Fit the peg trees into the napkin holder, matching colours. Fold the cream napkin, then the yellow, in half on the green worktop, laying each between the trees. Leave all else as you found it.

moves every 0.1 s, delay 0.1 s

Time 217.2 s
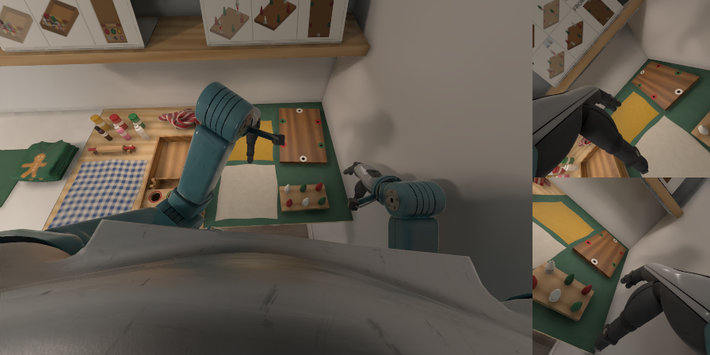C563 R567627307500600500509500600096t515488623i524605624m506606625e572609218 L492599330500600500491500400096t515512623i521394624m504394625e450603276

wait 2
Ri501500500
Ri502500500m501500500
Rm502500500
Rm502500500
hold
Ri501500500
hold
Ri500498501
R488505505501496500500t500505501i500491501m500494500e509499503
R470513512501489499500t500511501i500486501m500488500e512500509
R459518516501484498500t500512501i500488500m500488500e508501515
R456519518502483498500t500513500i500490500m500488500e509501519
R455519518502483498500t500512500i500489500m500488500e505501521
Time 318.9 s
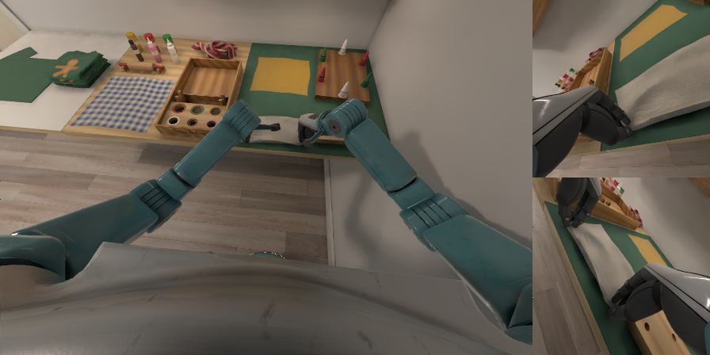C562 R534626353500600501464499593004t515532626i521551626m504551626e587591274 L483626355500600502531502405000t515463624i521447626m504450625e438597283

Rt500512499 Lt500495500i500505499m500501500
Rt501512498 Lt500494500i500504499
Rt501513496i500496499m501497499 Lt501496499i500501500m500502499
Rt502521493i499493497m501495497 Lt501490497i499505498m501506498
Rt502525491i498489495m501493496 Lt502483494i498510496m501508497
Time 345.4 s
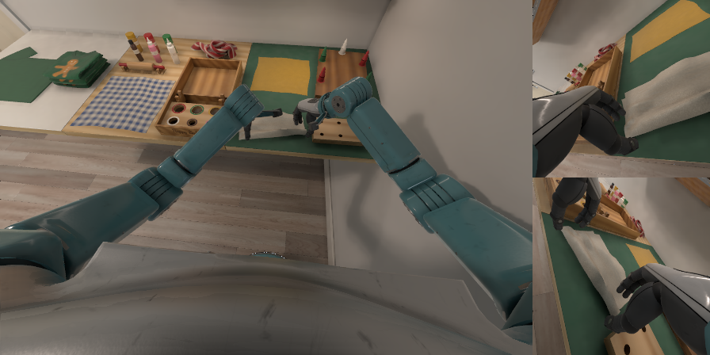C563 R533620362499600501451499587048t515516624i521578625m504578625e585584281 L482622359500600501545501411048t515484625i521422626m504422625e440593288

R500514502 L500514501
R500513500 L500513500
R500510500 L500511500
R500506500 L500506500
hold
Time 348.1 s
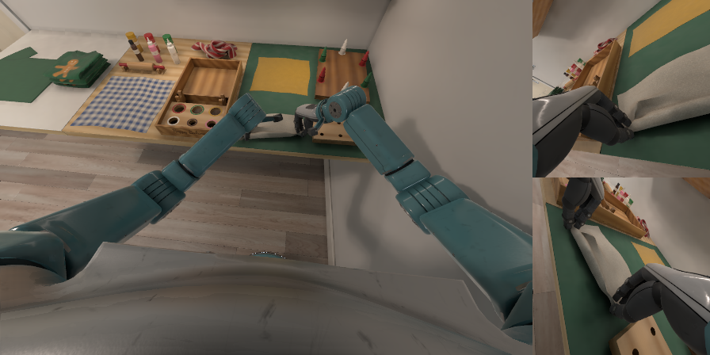C562 R533625362499600501450499587001t516537624i521554626m504553625e584586281 L482626359500600502545501411000t515467626i522451625m504451626e440594287

Rt500505500i500495500m500495500 Lt501493498m501503499
Rt499505500i500494499m500495500 Lt501485495i499507497m501505497
Rt499507499i500493498 Lt502478493i498512495m501507496
Rt500507498i499494498m500498499 Lt502476492i498513494m501508496
Rt501514495i498490496m501495497
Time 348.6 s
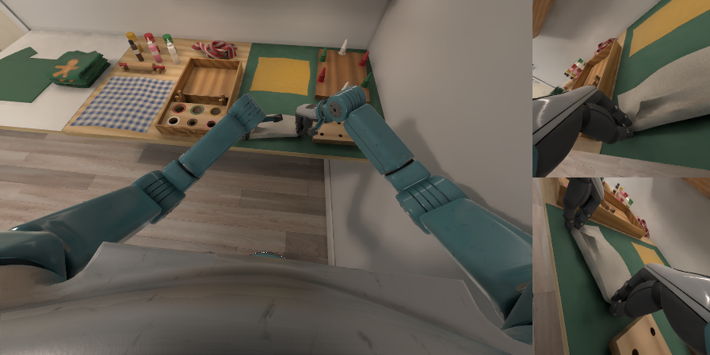C562 R533625362499600501450499587000t515538625i522552626m504549626e584586281 L482626359500600502545502411000t515465626i523452625m505451626e440594287

Rt501520492i498486494m501493496
Rt502522492i498484494m501492496
Lm499508496
hold
hold
hold
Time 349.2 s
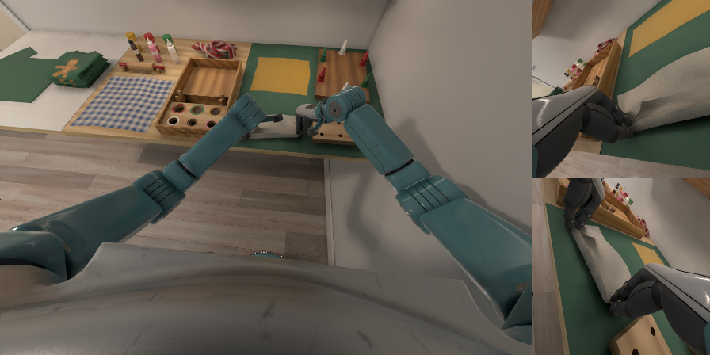C562 R533625362499600501450499587000t516538625i523551626m505549626e584586281 L482626359500600502545502411000t515465626i523452625m504451626e440594287

hold
R500500500t501519493i496487495m500494497 L499502499t502480493i497511495m501507496
R500499500t501517494i497489495 L499501499t502482494i497509496m501507497
R501497500t501516495i498490496m500495497 L499500499t502483495m501506497
R501495501t501515495 L499497499t502484495i499508497
R500492501i498491497m500496498 L499493500t502485495
R500488500t500514496i498492497 L499488500t502485496
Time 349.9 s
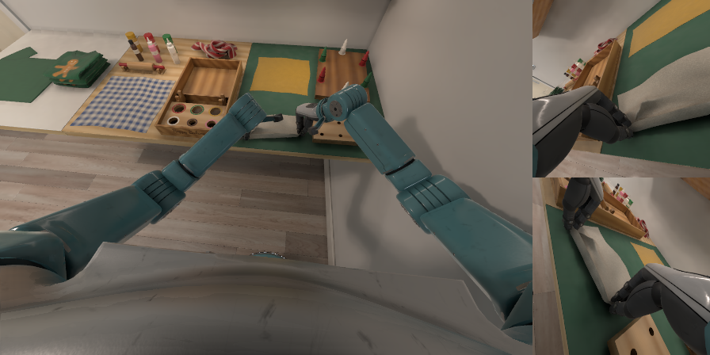C563 R533624362499600501450499587000t516537626i522550626m504548625e584585281 L482625359500600501545501411000t515465626i521452625m504451626e440594287

R500485500 L499485500t501486496i499507497m500505497
R500484500i499491497 L500484500
R500484500 L500484500i498506498e500494508
R501485500t501512496 L500485500m501505498e499494507
R500490500 L500490500
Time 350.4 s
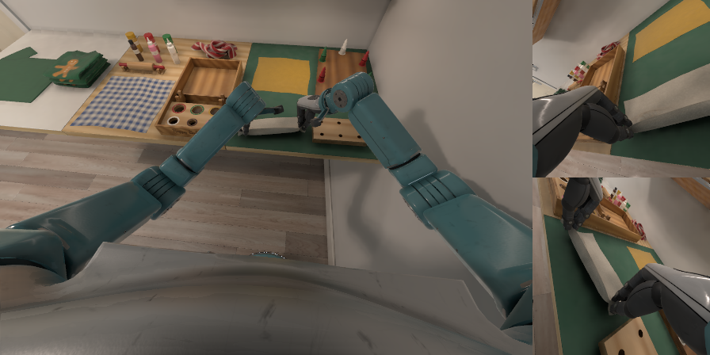C563 R533615362499600501450499587000t515538626i521551626m504548626e585583283 L482616359500600501545501411000t514466626i521452625m504451626e440592290

R500496500 L500495501
hold
R500500500i499492497
hold
hold
R500484500501500501500 L500484498507500504500
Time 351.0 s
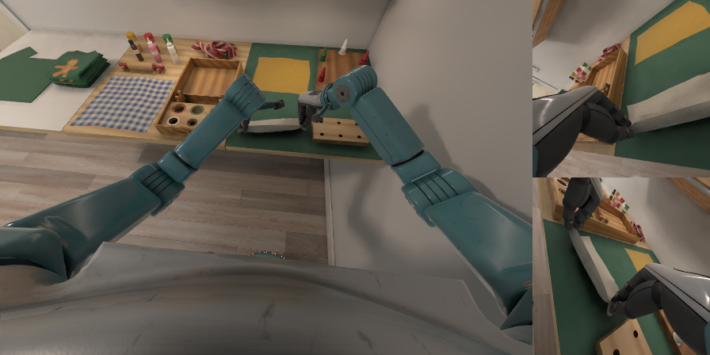C563 R533614362499600501450499587000t515537626i521551626m504548626e585582283 L482615359500600501545501411000t514466626i521452625m504451627e440591291

R500468499503500501500 L501467497513500507500
R500460498504500502500 L501459497516500508500
R499462496504501502500 L498460498517501508500
R492463491505503503500 L491461499516504507500e485492508
R484464483506505503500 L484464500513507506500t501487496e475491506
